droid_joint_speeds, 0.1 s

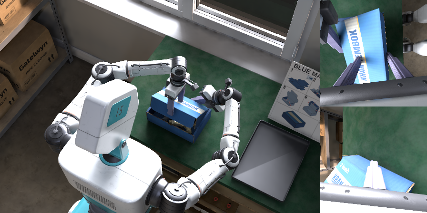R joints 64 16 -56 47 97 -74 17, 610 -26 785, 1 71 -71, 0 -71 -71, 0. L joints 92 5 -86 65 96 -98 -30, 498 3 880, -12 0 -99, -99 1 12, 78. Torso joints 276. Base. Camera -399 -509 2549, 44 29 -85, 50 -86 -3

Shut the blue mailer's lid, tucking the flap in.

[0.00, 0.00, 0.00, 0.00, 0.00, 0.00, 0.00, 1.00, -0.03, 0.28, -0.15, 0.95, -0.48, 0.39, 0.61, 0.40, 0.000, 0.000, 0.000, 0.00]
